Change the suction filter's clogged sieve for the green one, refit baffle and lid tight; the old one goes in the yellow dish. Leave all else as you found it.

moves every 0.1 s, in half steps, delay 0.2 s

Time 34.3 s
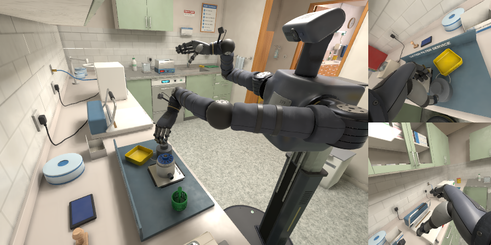C527 R503520480421551466443457570096t515488623i521606624m504606625r487607622l472604602e579552542 L482609421500600500553500585053t515487624i521419625m504420625r488420622l472417609e535553372

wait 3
Li500499500
Lt500505501i499493501m500510497r500506498l500502500
Lt500515501i497484501m501529479r500523488l502517498
Lt500521499i495479499m502535460r501536468l506539484
Lt500520498i495482497m502523460r503534455l507542462
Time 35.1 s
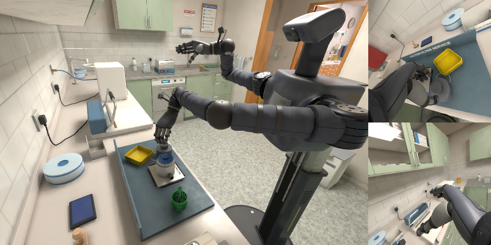C527 R503520480421551466443457570096t515488623i521606624m504606625r487607622l472604602e579552542 L482609421500600500553500585057t515496625i519408627m505440614r488435615l473427608e535553372

Lt500512498m501509473r502517458l505526456
Lm501502486r501505475l502507470
Ll500500488
Lm500500496r500500497
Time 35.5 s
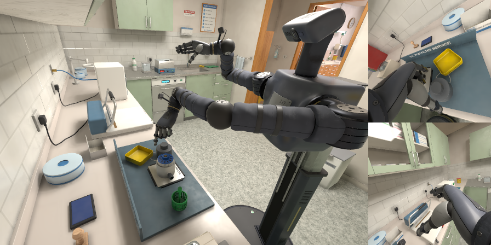C527 R503520480421551466443457570096t515488623i521606624m504606625r487607622l472604602e579552542 L482609421500600500553500585072t515512623i515394624m506456578r490460569l479462565e535553372

L502498500t500497501i500508502l500499496
L502482494502502504500t500489501i500518502
L504466486506504508500t500489501i500517501
L507456464510510516500t500488500i500513500l500500499e486474418
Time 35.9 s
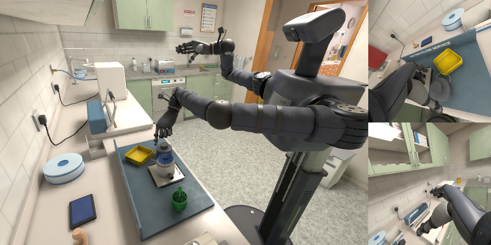C527 R503520481421551466443457570096t515488623i521606624m504606625r487607622l472604602e579552542 L483607420499600500554500584064t515509624i515402625m506456574r490460566l479461560e535553370

L513456440516514522500t500489500i500512500e490472378
L518464420521516526500t500487500i500513500e499480354
L522476408523518528500t500486500i500511500
L522488406525518530500t500488500i500505500
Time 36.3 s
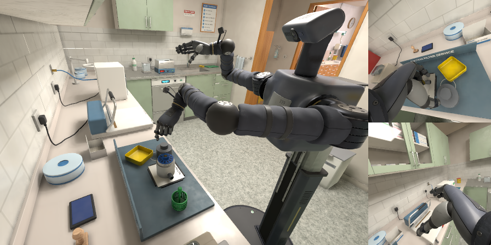C527 R503520480421551466443457570096t515488623i521606624m504606625r487607622l472604602e579552542 L485598406481597515563500578037t515491624i515423625m506456574r490460566l478461560e533548346

L522500406527518527500t500499500
L520512420520516522500t501492499i501511498m500500498r500499498l500500499e553516371
L515520440514512514500t500498500i500501500m500501500r500499500l501500500
L507518468508506508500t500496500m500500501
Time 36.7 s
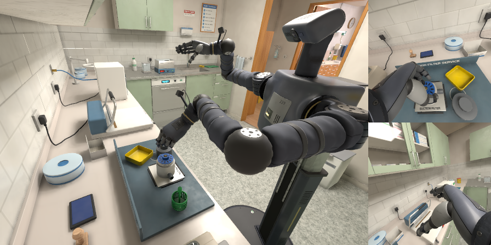C527 R503519480421551466443457570096t515488623i521606624m504606625r487607622l472604602e579552542 L488598388467588534572500569024t515482624i516430625m506456573r490460565l478461559e542551314

L502510490i499495501m500500501r500500501
L500504500
hold
hold
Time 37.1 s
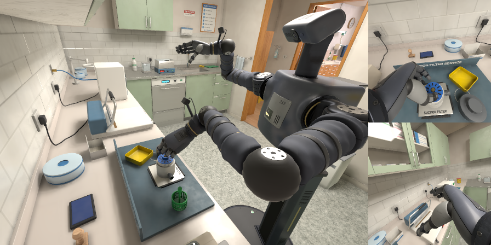C527 R503520481421551466443457570096t515488623i521606624m504606625r487607622l472604602e579552542 L489600386465586537573500568024t515481624i515426625m506456574r490459566l479461560e545553308

hold
L500514500
L500530500
L500536500
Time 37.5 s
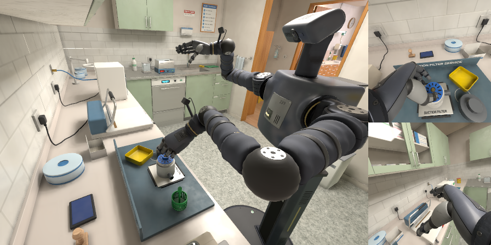C527 R503519480421551466443457570096t515488623i521606624m504606625r487607622l472604602e579552542 L489602385465586537573500568024t515481624i515426625m506456574r490459566l479461560e545554308

L500536500t500495500i500504500
L502524500i500505500
Lt500495500i500505500
L500500500t500495500i500505500
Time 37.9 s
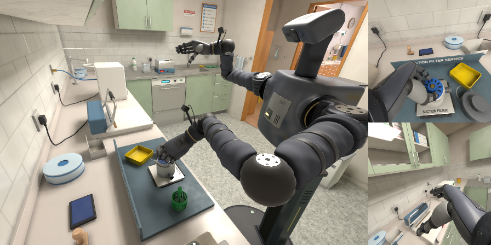C527 R503520480421551466443457570096t515488623i521606624m504606625r487607622l472604602e578552542 L489608385465586537573500568020t515477624i515429625m506457574r490459566l479461560e545558308

Li500505500
Lt500496500i500505500
Lt499500500i500506500
L500498500t500496499i501505499r500500499
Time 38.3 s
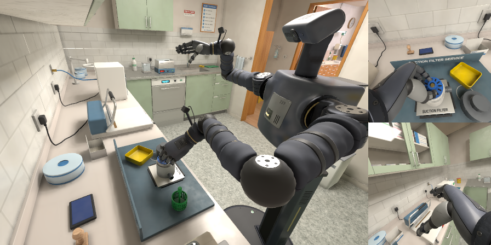C527 R503519480421551466443457570096t515488623i521606624m504606625r487607622l472604602e578552542 L489608385465586537573500568013t516474625i515434626m506457574r490459566l479461560e545558308

L500480500t500491497i501509497m500500497r500500497l500500498
L500462500t501485496i501511496l500500497e500476496
L498456496t501491498i501506498m500500497r500500497e502470492
L494462488500498500500t501493498m500500497r500500497l501500497
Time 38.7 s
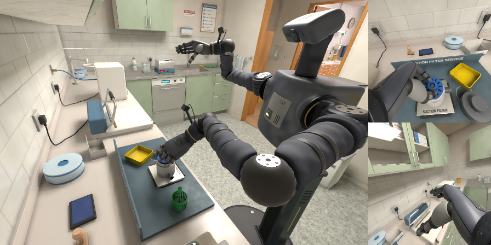C527 R503520480421551466443457570096t515488623i521606624m504606625r487607622l472604602e579552542 L489604385465586537573500568012t515473624i515436625m506456572r490460564l479461558e545555308

L477478466500488500500m500500497r500500497
L461498445500478500500m500500497r500500497l501499498
L451518431500468500500i500507498m500500497r500500497l500500498
L447536427500462500500e500516502
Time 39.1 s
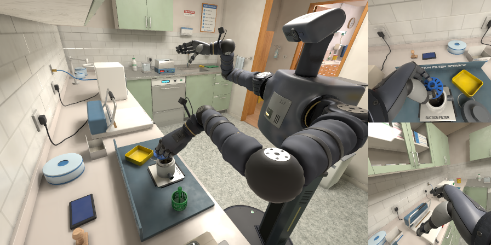C527 R503519480421551466443457570096t515488623i521606624m504606625r487607622l472604602e579552542 L482600376461586533565500576012t515473624i516435625m506456568r490460560l479460555e547553306

L451556433500460500500t501493499m500500497r500499498l500500498e494524512
L459570445500460500500t501491498i501508498m500500497r500499498e488532522
L473580465500462500500t501489498i502510498e485542532
L484580480500468502500t501487497i502512497m500499498r499499498l500499499e485548538
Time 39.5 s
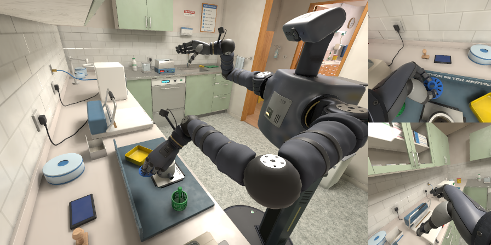C527 R503520480421551466443457570096t515488623i521606624m504606625r487607622l472604602e579552542 L473611363455586522542499591012t515473624i515435625m506456565r490459558l479460553e546558308

L494566490500480502500t501486497i502513496e491536528
L500544496500492500500t501492498i501508497r500499499
L502522500t500498499i500503499r501500500
Lt500501500i500499500m500501501r501501501l500501501
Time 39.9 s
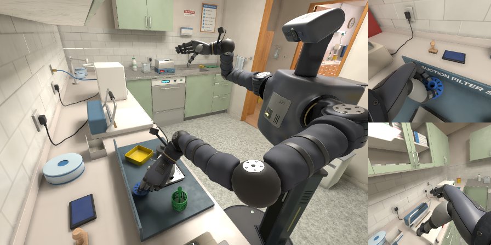C527 R503520480421551466443457570096t515488623i521606624m504606625r487607622l472604602e579552542 L470625360451586514527500596012t515472624i515435625m506455563r490458557l479459552e544566313

L500502500t500502500i500498501
Lt500503500i500496500
Lt500504500i500496500
Lt500507500i500492500m500500504r499501502l500500503
Lt500507500i500492500m500500506r499499505
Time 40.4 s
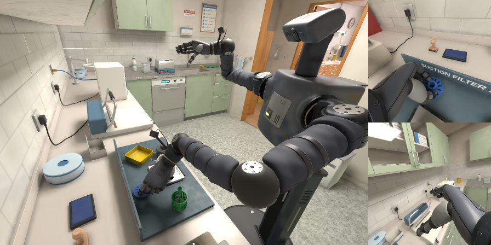C527 R503520480421551466443457570096t515488623i521606624m504606625r487607622l472604602e579552542 L470626360451586514527500596016t515475624i515432625m506456564r491459558l478460553e544567314

L500500500t500507500i500493500m500500506r499499505
Lt499505500i499495500m500500506r500500503l500500502
Lt499502500r500500502
L500492500t500498500m500500503r500500502l501500502
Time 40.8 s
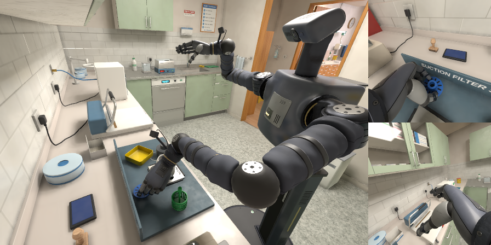C527 R503520480421551466443457570096t515488623i521606624m504606625r487607622l472604602e579552542 L470626360451586514527500596027t516482624i515424625m506456570r490459562l478460555e544567314

L500476500t500497500i500501500r500500502
L502454500500502500500t500495500i500504500r500501503l501501503
L504438504500510500500t500496500i500505500r500501502
L510428514500520502500t500496500i500505500e506458478
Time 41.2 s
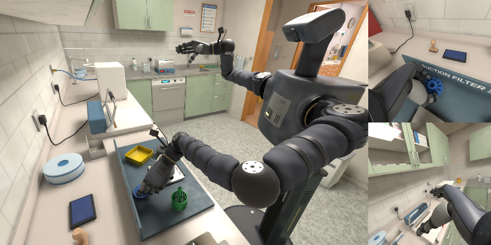C527 R503520480421551466443457570096t515488623i521606624m504606625r487607622l472604602e579552542 L470622360451586514527500596027t515481624i515423625m506457574r490459565l479460558e544564313

L521424526500530502500t500497500i500505500
L531430539500536502500t500497500i500505500
L539444553500538502500t500497500i500504500
L545460561502538500500t500499500
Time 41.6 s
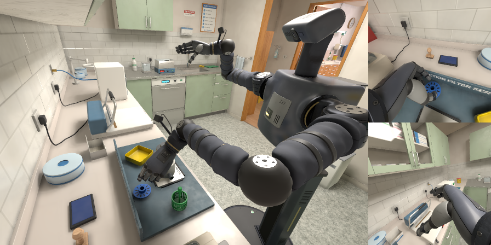C527 R503520480421551466443457570096t515488623i521606624m504606625r487607622l472604602e579552542 L474607365454586522544500590019t515477624i515429625m507457574r490460566l479461560e546556307

L547474567502536500500t500493499i501508498m500500499r500500498l500499499e502486496
L545488563500532500500t499500500i500502500m499500500r500500499l500499500e498486500
L537498551500524500500t500494499i501507499m500500499r500500499l500499499
L525504534502514500500t500502501i500496501m500500501r500500501l500500501
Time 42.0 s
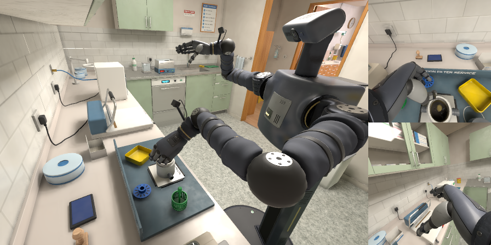C527 R503519480421551466443457570096t515488623i521606624m504606625r487607622l472604602e579552542 L484599379461585535567500574012t515473624i515435625m507457573r490460565l479461559e547553306

L510504516
L504504504i499496501
L500502500500500500500
L500500500
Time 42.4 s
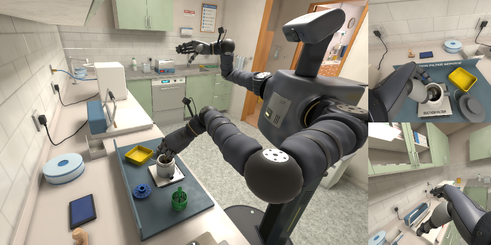C527 R503520480421551466443457570096t515488623i521606624m504606625r487607622l472604602e579552542 L489599385464585539573500568014t515474624i516433625m506457574r490460566l478461560e546553307

hold
hold
L500516500
L500534500
L500544500
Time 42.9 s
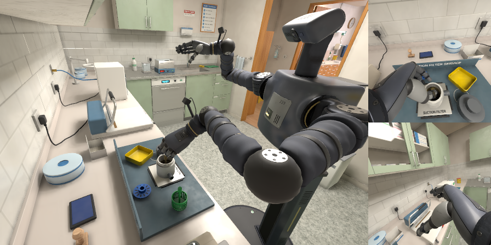C527 R503519480421551466443457570096t515488623i521606624m504606625r487607622l472604602e579552542 L489601385464585539573500568014t515474625i515432626m506457574r490460566l478461560e546554307

L500542500t500494500i500506500
L500528500i500507500e500510502
L500510500t500494500i501507500e500498498
Lt500495500i501507500
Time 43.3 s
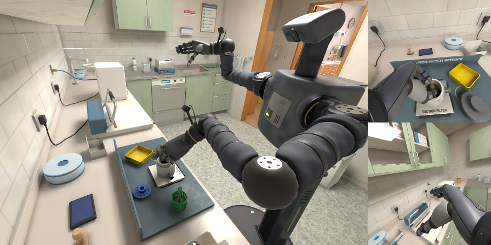C527 R503520480421551466443457570096t515488623i521606624m504606625r487607622l472604602e579552542 L489609386464585539573500568011t515472625i515435626m506457574r490460566l478461560e546559307

Lt500495500i501507500
Lt500495500i501507500
Lt500496499i501506498
L500498500t501490496i502511495m500500497r500500498l501500498
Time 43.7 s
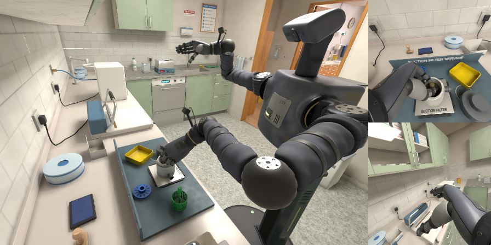C527 R503520480421551466443457570096t515488623i521606624m504606625r487607622l472604602e579552542 L489609386464585539573500568003t515467625i516441627m506457574r490460566l478461560e546558307

L500482500t501484494i502516493r500500497
L500462500t502483494m500500497l501500497
L500452500t502483494i503516494m500500497r500500497l501500497
L502448500m500500497r500500497
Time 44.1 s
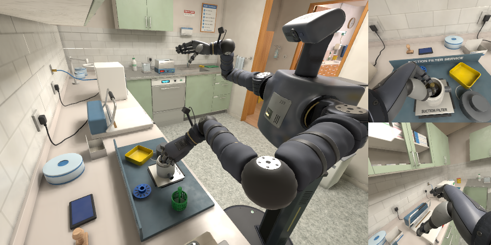C527 R503520480421551466443457570096t515488623i521606624m504606625r487607622l472604602e579552542 L489606386464585539573500568001t515466624i516443626m506456572r490460564l479461558e546557307

L502446500m500500497r500500497l500500498e500466496
L500446500t502484495m500500497r500500497l500500498
L496452502
L490460506m500500497r500499497l500499498
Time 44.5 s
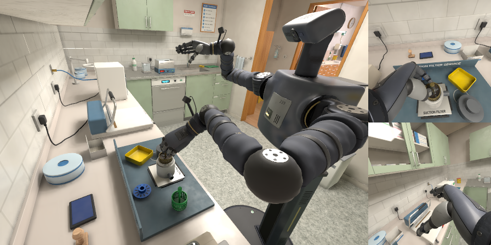C527 R503519480421551466443457570096t515488623i521606624m504606625r487607622l472604602e579552542 L489593385464585539573500568001t515466624i517443626m507456568r490460560l479461555e546550307

L470474521500502500500
L449488535m500500497l500499498
L433498547500504500500e471492553
L423504554500506502500m500499498r499499499l500499498
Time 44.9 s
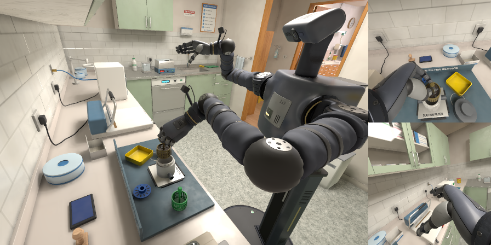C527 R503519480421551466443457570096t515488623i521606624m504606625r487607622l472604602e579552542 L483587390465585539574500567001t515466624i517443626m507456565r490459558l479460553e543548312

L419510554500506502500
L421520554500506500500
L425532549t503484495r500499499l500499500
L433546545500504502500e483526564
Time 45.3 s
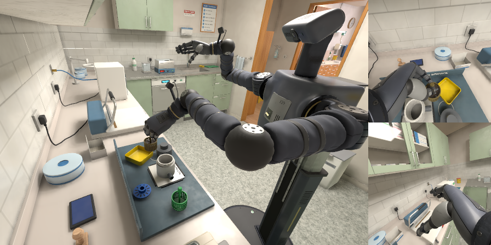C527 R503520480421551466443457570096t515488623i521606624m504606625r487607622l472604602e578552542 L468589400467585540576500564002t515466624i517443626m507455563r490459557l478459551e536549326

L455552533500504502500e489524548
L476548516500504502500e496526524
L490532504e500518508
L498512500
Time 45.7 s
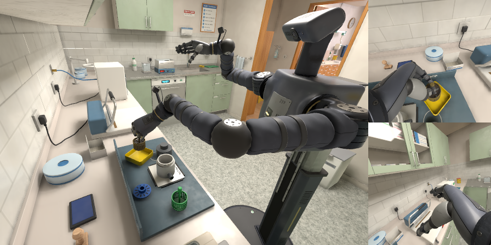C527 R503520481421551466443457570096t515488623i521606624m504606625r487607622l472604602e579552542 L455599409468585541579500562002t515466624i517443626m507455563r490458556l478458551e534555337

hold
hold
L500500500
hold
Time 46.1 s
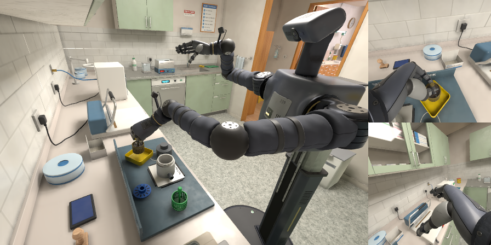C527 R503519480421551466443457570096t515488623i521606624m504606625r487607622l472604602e579552542 L455602410468585541579500561002t515466624i517443626m507455563r490458556l478458551e534555337

L500502498
L500518498
L502534500500500498500
L502540502
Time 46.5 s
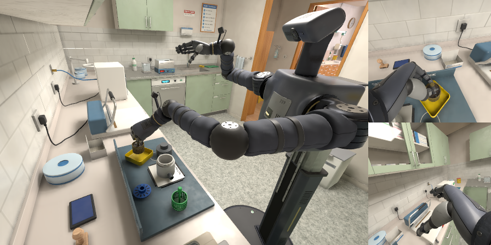C527 R503520480421551466443457570096t515488623i521606624m504606625r487607622l472604602e579552542 L454603410467585541579500561002t515466624i517443626m507455563r490458556l478458551e534556337

L500536502t502488496i501512495r500499500
L500524500t501496499i500504499
L500510498t500501500i500499500r500501500
Lt500502500i501498500r500501500
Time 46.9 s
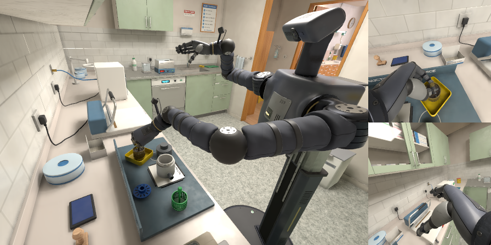C527 R503520480421551466443457570096t515488623i521606624m504606625r487607622l472604602e579552542 L455611410468585541579499561002t515466624i516443626m507455563r490457556l478458551e534561338

Lt500503500i500497500
Lt500504500i500496500
L500500500t500509500i499490500m500500502r500500503l501502502
Lt500506500m500501507r500501504l500501503
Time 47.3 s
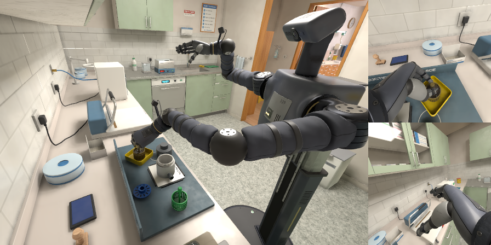C527 R503520480421551466443457570096t515488623i521606624m504606625r487607622l472604602e579552542 L454612410468585541579500561007t515469624i516439626m507455563r490458556l478458551e534561338

Lm500501505r500501507l500501504
Lm500500506l500501503
Lm500500505r500501504l501503504
L500488500m500500505r500500502l501502503
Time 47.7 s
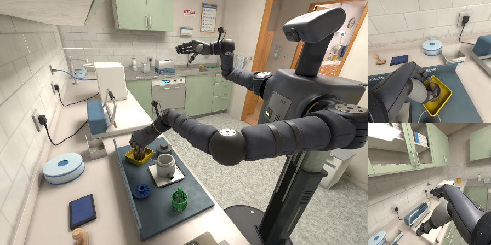C527 R503519480421551466443457570096t515488623i521606624m504606625r487607622l472604602e579552542 L455611410468585541579500561017t515475624i516430626m507456569r490459563l478460555e534561338

L502468500r500500502l501501503e496474498
L508454492500498500500t499499500i499502500e498466488
L520452478e503476470
L537458457500494498500t500499500l500499501e511480448
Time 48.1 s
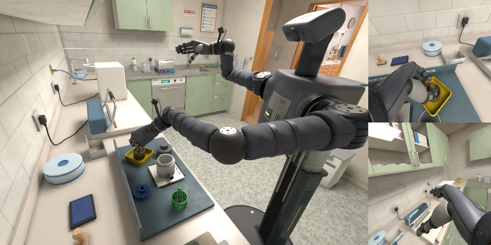C527 R503520480421551466443457570096t515488623i521606624m504606625r487607622l472604602e579552542 L455607410468585541579500562017t515476624i516430626m507456574r490460565l479462558e534557337

L553468435498488498500e517478434
L562476423498486498500e524484424
L566484421498486498500e528486423
L568490421498486498500e533492427
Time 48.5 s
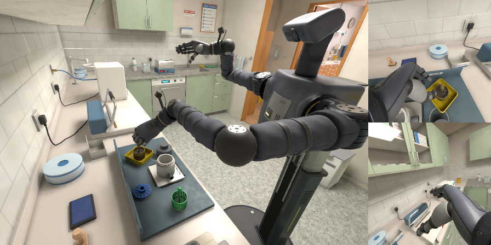C527 R503520480421551466443457570096t515488623i521606624m504606625r487607622l472604602e579552542 L464599399466586538575500567015t515475624i515432626m507456574r490460566l479461559e538553323

L568494421498484498500e537492427
L568496419500484498500
L568500419498484496500
L568504419498484496500
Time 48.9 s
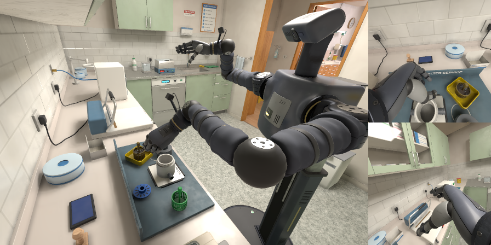C527 R503520480421551466443457570096t515488623i521606624m504606625r487607622l472604602e579552542 L480596378462586533566500575015t515475624i515432626m507456574r490460566l479461560e546551307

L568506421498484498500e551496437
L568510421498486498500
L566514421498486498500
L559520429500486498500
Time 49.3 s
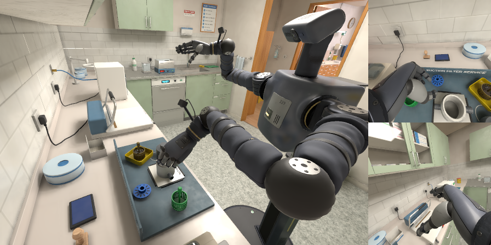C527 R503519480421551466443457570096t515488623i521606624m504606625r487607622l472604602e579552542 L493597363460587528558500582015t515475624i515432626m507456574r490460566l479461560e557551293

L545524445500490498500
L529522467
L512514488
L502506498
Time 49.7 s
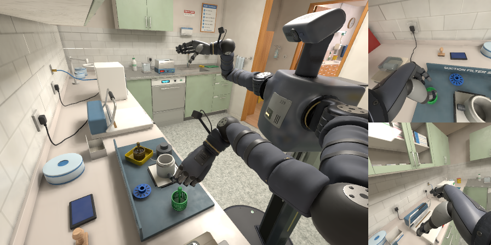C527 R503519480421551466443457570096t515488623i521606624m504606625r487607622l472604602e579552542 L505601348458588524551500586015t515475624i515432626m507456574r490460566l479461560e568553284

hold
hold
hold
L500516500e496500504
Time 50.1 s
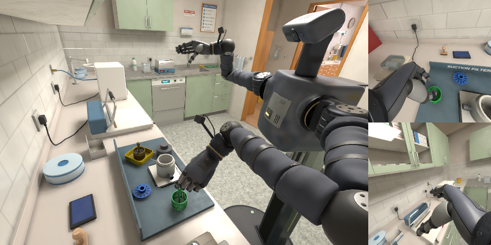C527 R503520480421551466443457570096t515488623i521606624m504606625r487607622l472604602e579552542 L505602348459588524550500586015t515475624i515432626m507456574r490460566l479461560e568554284

L500534500
L498542502
L500542502t500496500i501506500
L500526500t500495500i501507500
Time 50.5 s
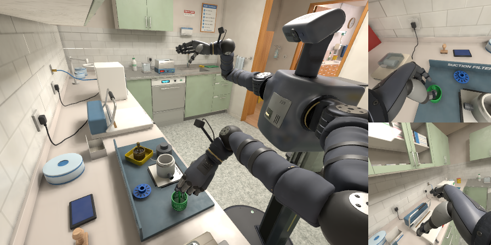C527 R503520480421551466443457570096t515488623i521606624m504606625r487607622l472604602e579552542 L505608348459588524551500586015t515475624i515432626m507456574r490460566l479461560e567556285

L500510500t500495500i501507500
L500502500t500495500i500507500
Lt500496500i500507500
Lt500495500i501507500
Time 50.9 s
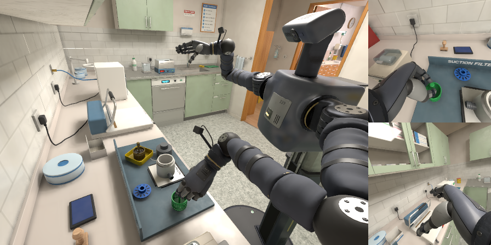C527 R503519480421551466443457570096t515488623i521606624m504606625r487607622l472604602e579552542 L505612348459588524551500586006t515469625i516440626m507456574r490460566l479461560e567558285

Lt500498499i501505498
L500496500t501491497i502510496m500500499r500500499l500500499
L500478500t501485495i502515494m500500497r500500497l500500497
L498456504500502500500t502483494i503515494l501500497
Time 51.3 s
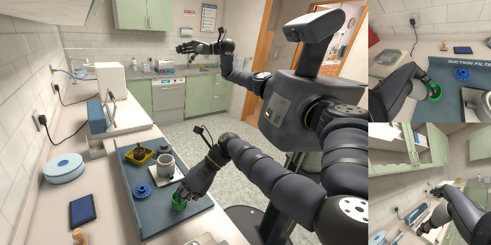C527 R503519480421551466443457570096t515488623i521606624m504606625r487607622l472604602e579552542 L505612348459588524550500586004t515469625i516444626m507456574r490460566l479461559e567558285

L492436520500508500500i503516494m500500497r500500497e490466504
L485424536500514500500t502484495m500500497r500500497l501499498e478456514
L473428557500516500500m500500497l500500498
L465442573500518500500m500500497r500500497l500500498
